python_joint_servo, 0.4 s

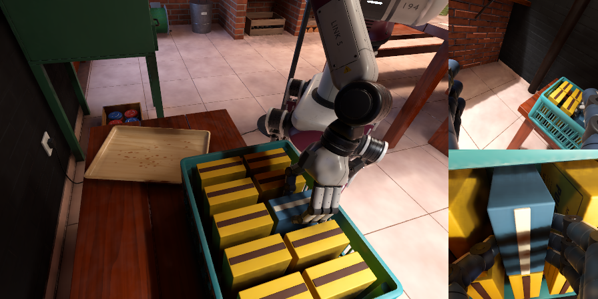R joints 134 -14 31 64 -64 -47 20, 753 -5 169, 29 -16 -94, 68 73 9, 44, tips 0 -32 144, 23 30 146, 0 30 147, -23 30 147. L joints 139 120 56 144 -1 19 -1, 562 396 402, 98 -16 -15, -11 -95 28, 126, tips 0 76 145, 23 -74 147, 0 -74 147, -23 -74 147. Torso joints 55. Camera 1103 -21 594, -67 -31 -67, -45 89 5
right.servo_j([2.341, -0.239, 0.545, 1.114, -1.110, -0.815, 0.346])
right.gripper.move(0.044)
right.move_thumb(0.000, -0.032, 0.144)
right.move_index(0.023, 0.030, 0.146)
right.move_middle(0.000, 0.030, 0.147)
right.move_ring(-0.023, 0.030, 0.147)
left.servo_j([2.420, 2.098, 0.975, 2.510, -0.009, 0.323, -0.016])
left.gripper.move(0.126)
left.move_thumb(0.000, 0.076, 0.145)
left.move_index(0.023, -0.074, 0.147)
left.move_middle(0.000, -0.074, 0.147)
left.move_ring(-0.023, -0.074, 0.147)
torso.move(0.055)

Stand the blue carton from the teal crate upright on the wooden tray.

right.servo_j([2.455, -0.195, 0.615, 1.187, -1.092, -0.880, 0.326])
right.gripper.move(0.029)
right.move_thumb(0.000, -0.007, 0.137)
right.move_index(0.023, 0.017, 0.143)
right.move_middle(0.000, 0.015, 0.143)
right.move_ring(-0.023, 0.015, 0.143)
left.servo_j([2.419, 2.099, 0.973, 2.511, -0.010, 0.323, -0.017])
